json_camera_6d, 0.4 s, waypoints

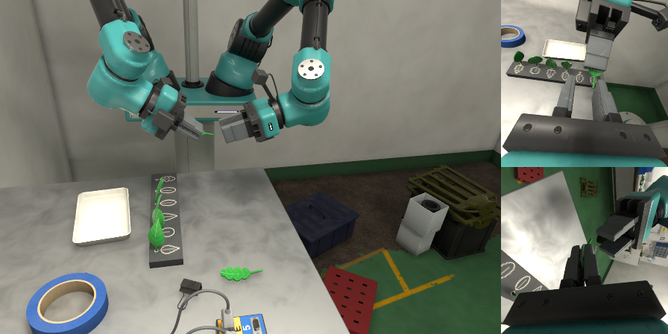R -119 -80 804, 80 46 40, 60 -71 -37, 5. L -50 -80 799, -95 31 -2, -19 -52 83, 28. Camera 504, 5 -86 -51
{"right": {"position": [-0.119, -0.080, 0.804], "rotation": [-0.111, -0.532, 0.840, 0.596, -0.712, -0.372], "gripper": 0.005}, "left": {"position": [-0.050, -0.080, 0.799], "rotation": [-0.252, -0.794, -0.554, -0.190, -0.521, 0.833], "gripper": 0.028}}

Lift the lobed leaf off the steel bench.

{"right": {"position": [-0.156, -0.068, 0.799], "rotation": [-0.150, -0.507, 0.849, 0.909, -0.407, -0.083], "gripper": 0.000}, "left": {"position": [-0.015, -0.018, 0.745], "rotation": [-0.308, -0.702, -0.642, -0.417, -0.507, 0.754], "gripper": 0.028}}
